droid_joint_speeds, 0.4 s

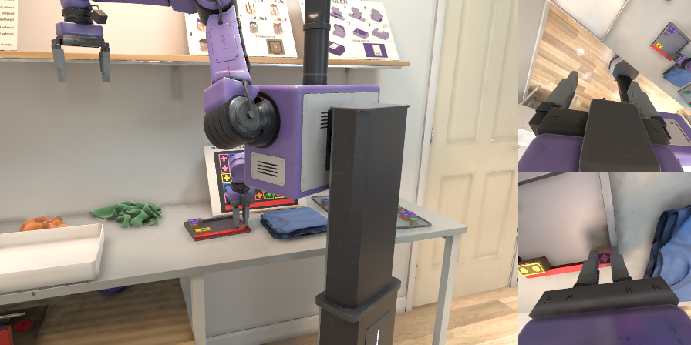R joints 86 28 60 101 61 70 77, 433 -87 32, 0 0 -100, -34 -94 0, 24. L joints 159 -16 -48 83 63 -114 -6, 442 408 539, 0 0 -100, 0 -100 0, 94. Torso joints 829. Base. Camera -539 753 526, 70 -67 -23, -69 -72 0

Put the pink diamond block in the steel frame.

[0.00, 0.00, 0.00, 0.00, 0.00, 0.00, 0.00, 0.58, 0.00, 0.00, 0.00, 0.00, 0.00, 0.00, 0.00, 0.00, 0.000, 0.000, 0.000, 0.000]
